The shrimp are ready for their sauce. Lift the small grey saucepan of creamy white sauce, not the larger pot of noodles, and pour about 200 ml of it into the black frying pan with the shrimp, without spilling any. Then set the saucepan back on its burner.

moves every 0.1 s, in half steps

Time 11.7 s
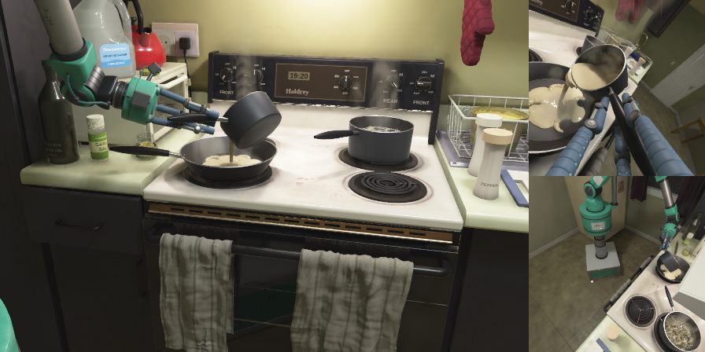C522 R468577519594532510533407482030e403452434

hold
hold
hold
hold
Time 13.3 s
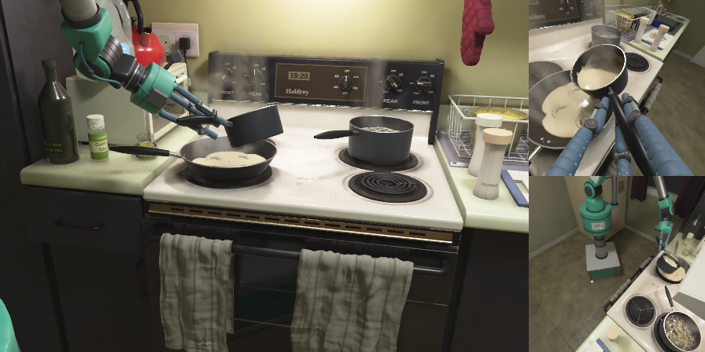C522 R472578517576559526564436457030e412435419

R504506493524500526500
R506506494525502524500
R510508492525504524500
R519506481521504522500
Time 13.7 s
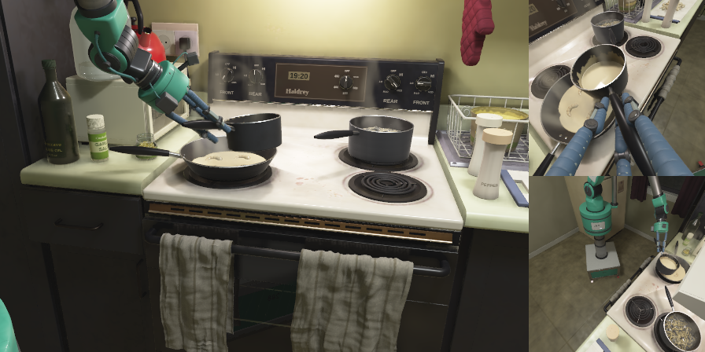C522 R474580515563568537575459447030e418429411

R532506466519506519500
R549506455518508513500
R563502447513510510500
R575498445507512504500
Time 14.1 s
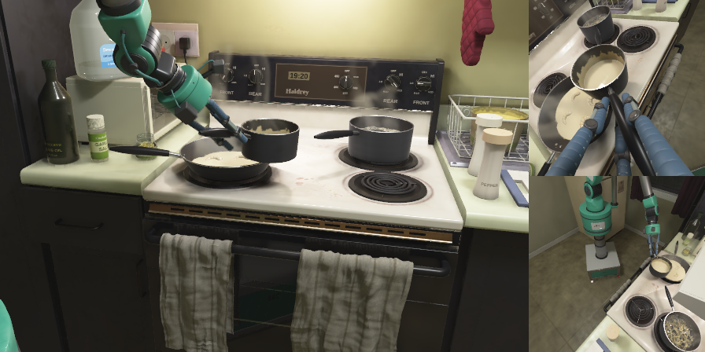C522 R485582505557571540575474440030e426426403

R585494449504514500500
R590496456504514498500
R594492468502516497500
R595492483502516497500
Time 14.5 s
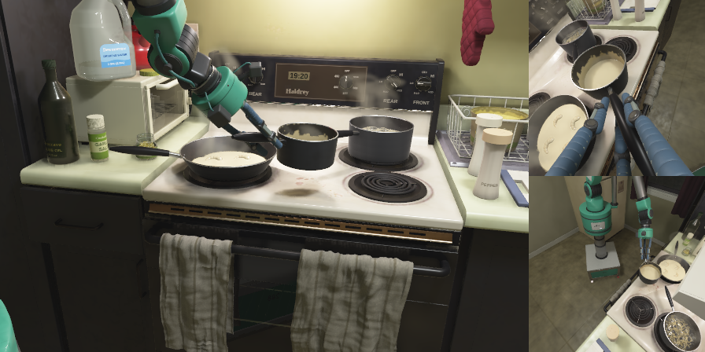C522 R506582496561572534568475431030e435425399

R596494495502514497500
R598498508500514496500
R597498521500514496500
R596502535502512497500
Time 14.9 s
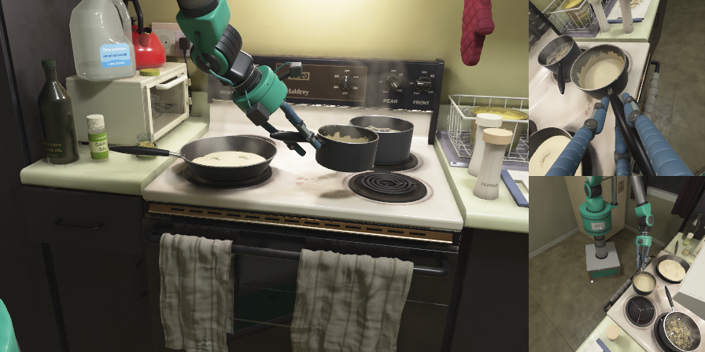C522 R527582499564572527561475425030e445429404

R595508544503512495500
R586520550503512495500
R574528552502510497500
R560530548502506497500
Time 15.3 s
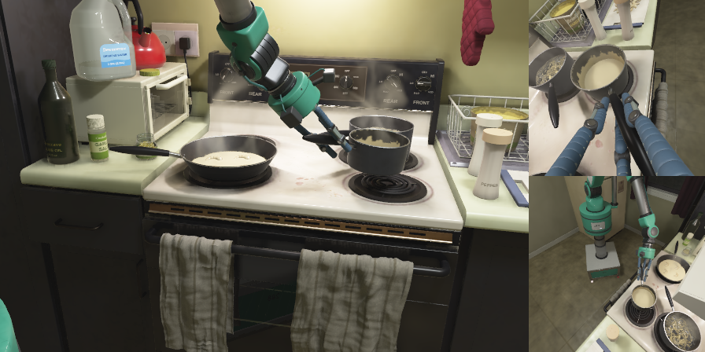C522 R545588509566572521554475420030e455441413

R546534540503504495500
R527534526503502495500
R512532514502502497500
R503526507
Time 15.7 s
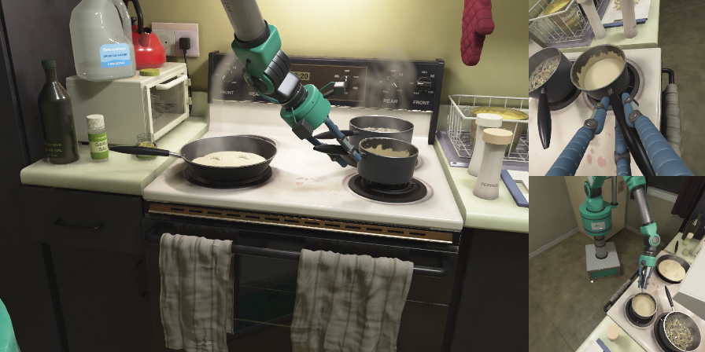C522 R551596514567572520552475418030e460450420

R498524503
R499516502
R499510502
R500506500
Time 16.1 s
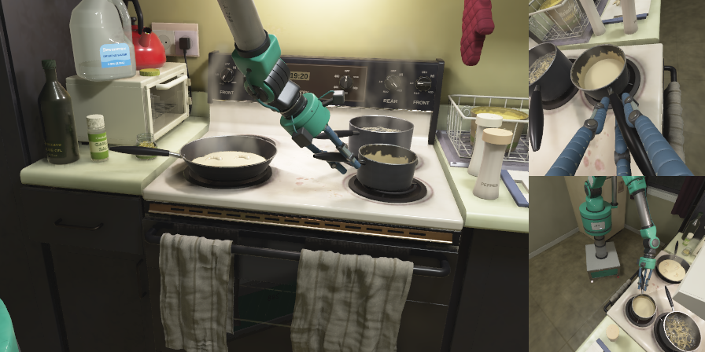C522 R551600515567571521552475418030e461453422

R498502499
hold
hold
R498490499
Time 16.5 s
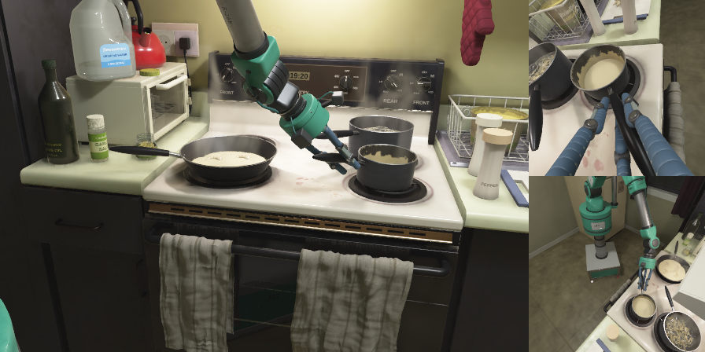C522 R551600515568571521552474418029e461454422

R498478499500500500500
R501456498499500497500
R503442499499498495500
R502432501500498493500
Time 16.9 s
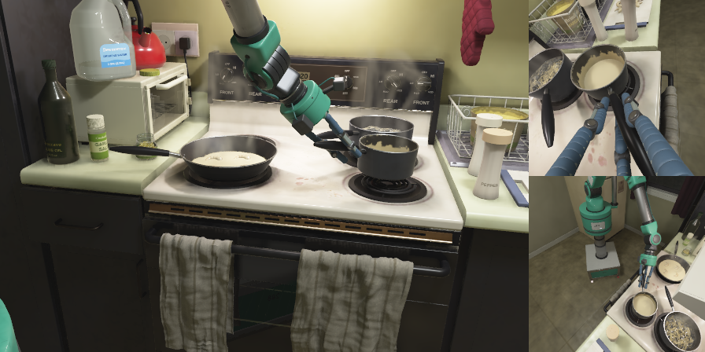C522 R551591514568571520553473419029e459449419

R500434500499500495500
R500450500499500495500
R500466500
R500484500
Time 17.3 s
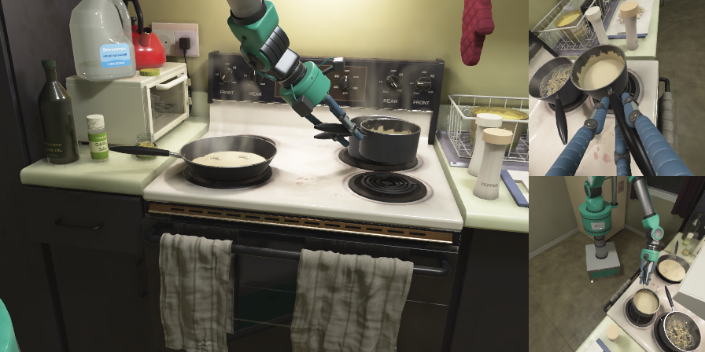C522 R551582514569570519552471420029e457444416

hold
hold
hold
R490496489500498496500
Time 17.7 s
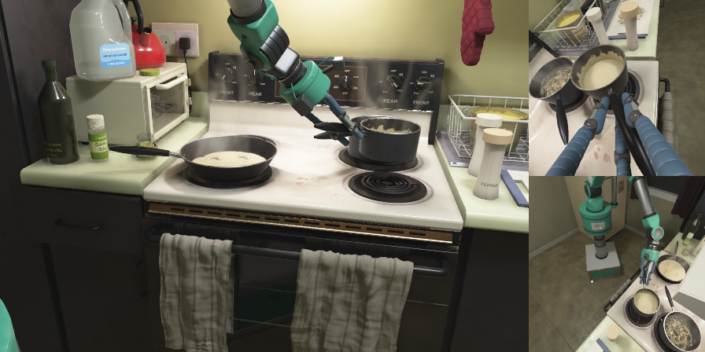C522 R551581514569570520552471420029e457443416

R476496478500496496500
R455494466499494497500
R439492454498492496500
R423492446494490494500
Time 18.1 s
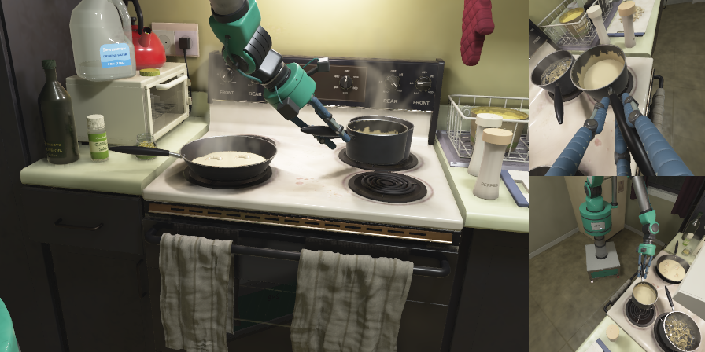C522 R540581506569569523556469423029e452438411

R410490448491490492500
R405488456484490488500
R403486467481488486500
R400486479479488485500
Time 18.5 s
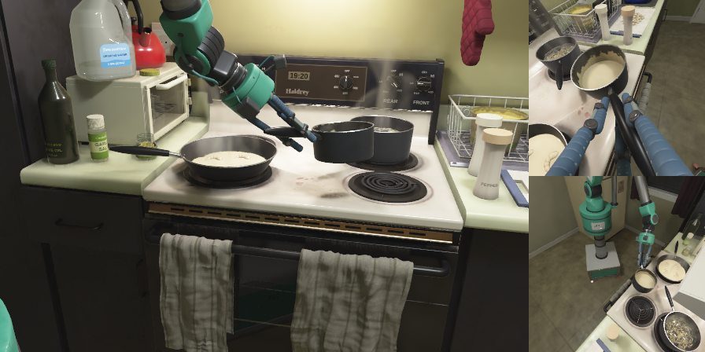C522 R519579497572566521560455433029e441430406

R403484490478486482500
R403488506477486479500
R402488518477486479500
R403490532479488480500
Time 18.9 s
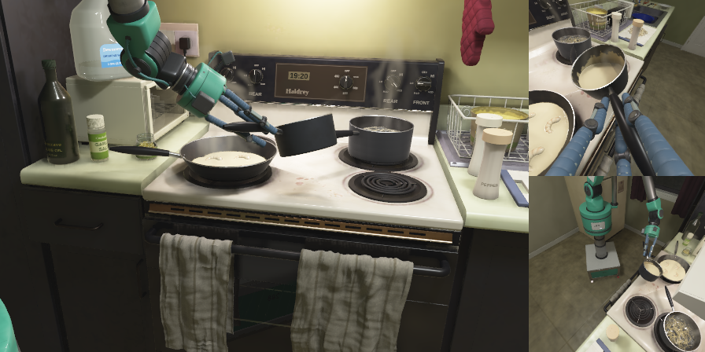C522 R498576498579558517558436449029e427430409

R406492543480488479500
R409496553481486477500
R417498560483486478500
R431498556484490481500
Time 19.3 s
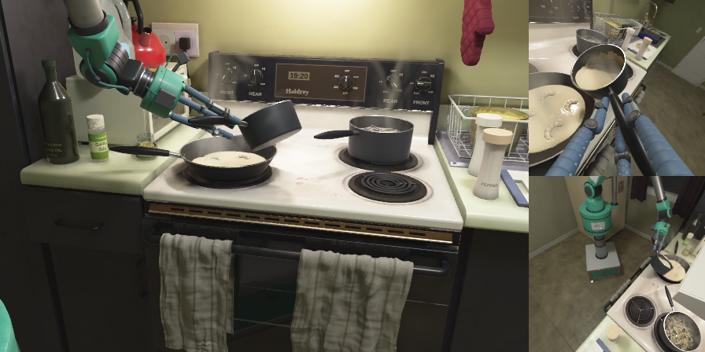C522 R479576510586548516551421465029e414437419

R443498552487492483500
R457500540489492484500
R470500526490494485500
R483502516492498486500
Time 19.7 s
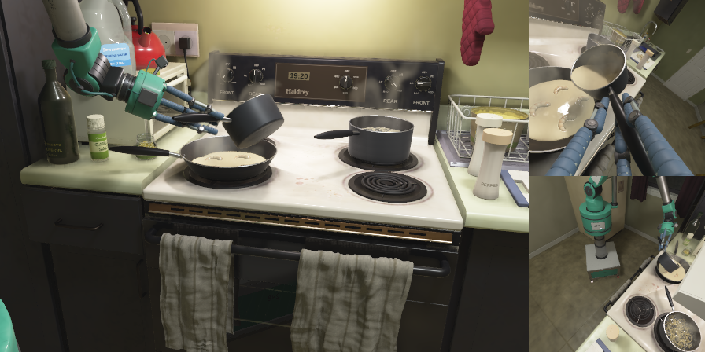C522 R470576518590540515543413475029e407445427

R492500509494498487500
R495500504492498486500
R496496502492500486500
R493500503494500487500
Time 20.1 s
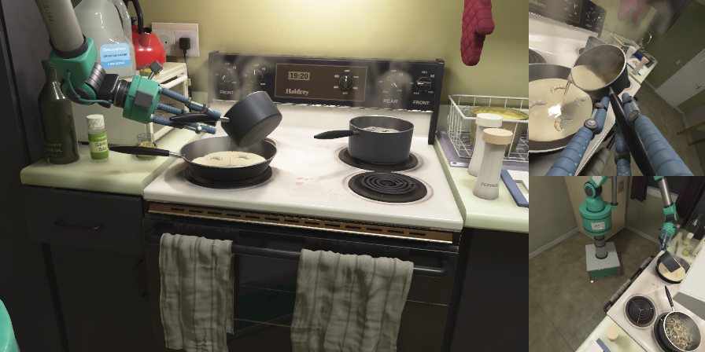C522 R469576519593533513535408481029e404450431

R495500504496500488500
R496496502496500491500
R499498502497500493500
hold
